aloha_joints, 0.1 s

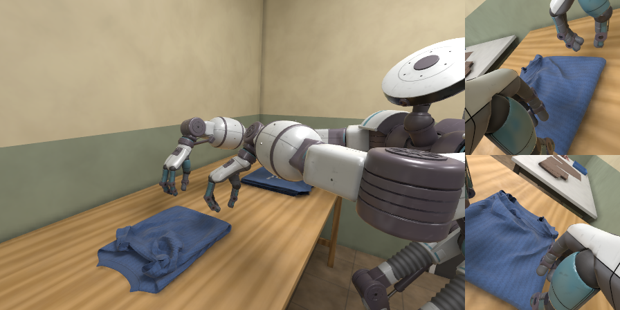R joints 117 40 -68 71 91 -68 -21, 942 -219 108, 0 0 -100, 67 74 0, 30, tips 21 33 153, 30 83 155, 6 84 155. L joints 130 22 -90 102 57 -91 91, 781 -74 105, 0 0 -100, -98 -18 0, 30, tips 22 -33 153, 30 -83 154, 5 -83 154. Torso joints 284. Base. Camera 851 633 454, -14 -96 -24, -99 14 0
[2.270, 0.381, -1.578, 1.785, 0.993, -1.581, 1.580, 0.25, 0.022, -0.033, 0.153, 0.030, -0.083, 0.154, 0.005, -0.083, 0.154, 2.039, 0.697, -1.189, 1.237, 1.581, -1.187, -0.365, 0.25, 0.021, 0.033, 0.153, 0.030, 0.083, 0.155, 0.006, 0.084, 0.155, 0.284, 0.000, 0.000, 0.000]

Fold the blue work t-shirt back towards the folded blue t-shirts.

[2.261, 0.344, -1.585, 1.757, 0.988, -1.666, 1.703, 0.25, 0.022, -0.033, 0.153, 0.030, -0.083, 0.154, 0.005, -0.083, 0.154, 2.026, 0.699, -1.188, 1.239, 1.577, -1.177, -0.370, 0.26, 0.022, 0.032, 0.153, 0.030, 0.084, 0.155, 0.006, 0.083, 0.154, 0.283, 0.000, 0.000, 0.000]
